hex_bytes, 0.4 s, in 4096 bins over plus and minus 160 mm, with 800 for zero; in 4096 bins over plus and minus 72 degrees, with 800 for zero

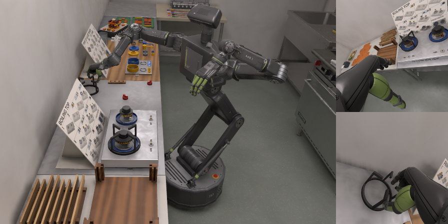R -433 955 1806, -23 97 10, -89 -25 37, 32, tips 15 14 124, 15 79 125, 6 44 75, -10 40 66, -21 39 60. L 198 707 1288, 0 100 0, 84 0 54, 96, tips 15 12 123, 21 -106 124, 4 -106 125, -13 -107 122, -28 -104 102. Base. Camera 1060, 3 55 83, 100 -5 0

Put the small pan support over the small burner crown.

7F77BC8E9800800800C0880484D8007FE7BB800800800800800800800800800800800800800800800800000800800800800800800800800800800800800800800800800800800
